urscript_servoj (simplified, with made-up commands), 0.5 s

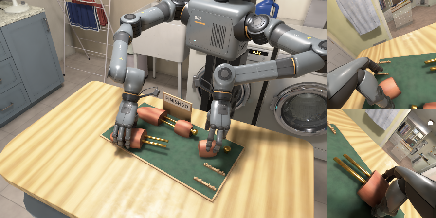R joints 81 31 -79 58 -108 45 -152, 702 25 34, 3 -1 -100, 93 38 2, 76, tips 14 2 123, 28 94 125, 6 94 125, -16 90 121. L joints 50 85 -63 128 44 -76 107, 562 284 84, 8 -11 -99, -77 -64 0, 88, tips 17 5 124, 28 -97 126, 6 -102 125, -13 -41 67. Torso joints 626. Camera 1146 548 698, -61 -49 -62, -63 78 0
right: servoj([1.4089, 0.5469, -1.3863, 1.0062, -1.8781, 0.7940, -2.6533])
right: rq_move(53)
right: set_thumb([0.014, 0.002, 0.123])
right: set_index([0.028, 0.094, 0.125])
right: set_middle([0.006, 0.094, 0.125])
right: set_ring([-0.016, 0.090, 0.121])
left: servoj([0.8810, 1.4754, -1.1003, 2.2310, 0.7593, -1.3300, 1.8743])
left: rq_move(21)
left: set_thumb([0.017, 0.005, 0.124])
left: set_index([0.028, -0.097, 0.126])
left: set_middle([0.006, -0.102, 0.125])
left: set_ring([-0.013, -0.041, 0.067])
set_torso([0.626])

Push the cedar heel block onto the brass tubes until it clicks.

right: servoj([1.4237, 0.5389, -1.4108, 1.0258, -1.9265, 0.8018, -2.5927])
right: rq_move(94)
right: set_thumb([0.016, 0.030, 0.122])
right: set_index([0.027, 0.080, 0.126])
right: set_middle([0.006, 0.086, 0.124])
right: set_ring([-0.016, 0.086, 0.121])
left: servoj([0.8469, 1.4607, -1.1199, 2.2183, 0.7002, -1.2989, 1.8910])
left: rq_move(49)
left: set_thumb([0.017, 0.001, 0.123])
left: set_index([0.028, -0.091, 0.124])
left: set_middle([0.006, -0.095, 0.125])
left: set_ring([-0.013, -0.041, 0.066])
